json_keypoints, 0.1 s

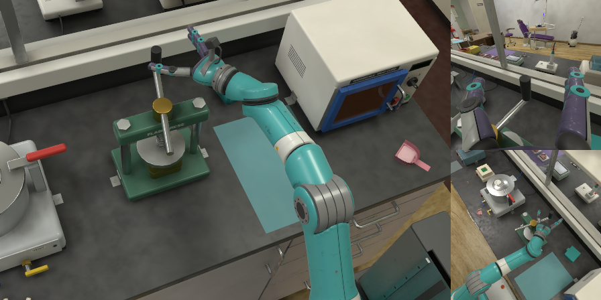R 152 -648 1247, 47 -87 -12, -88 -48 0, 106, tips 0 -66 120, 10 64 123, -10 64 124. Camera 476 98 2157, -30 -44 -84, -91 40 12
{"arm": {"points": [94.8, -542.7, 1261.0, 206.9, -617.6, 1247.1, 96.2, -677.5, 1246.8], "thumb": [0.0, -66.1, 120.4], "index": [9.7, 63.9, 123.5], "middle": [-9.7, 63.7, 123.7]}}

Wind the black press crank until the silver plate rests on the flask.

{"arm": {"points": [75.5, -508.9, 1268.6, 187.9, -583.2, 1254.0, 77.3, -643.5, 1253.6], "thumb": [0.0, -65.9, 120.8], "index": [9.7, 63.7, 123.4], "middle": [-9.7, 64.4, 123.4]}}
